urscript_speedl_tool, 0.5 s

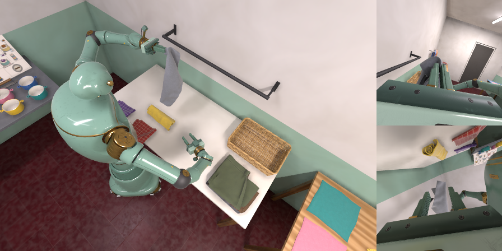R 57 1095 566, -54 18 82, -84 -8 -54, 45. L -94 670 882, 85 -15 -51, -52 -8 -85, 6. Base. Camera 1288, 5 86 51, 100 -6 0

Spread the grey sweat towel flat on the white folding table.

speedl(in_tool([0.000, 0.000, 0.000, 0.00, 0.00, 0.00]), a=5) # right
rq_move(150) # right
speedl(in_tool([0.017, 0.062, 0.023, -0.33, -0.20, 0.11]), a=5) # left
rq_move(238) # left
set_base([0.000, 0.000, 0.000])
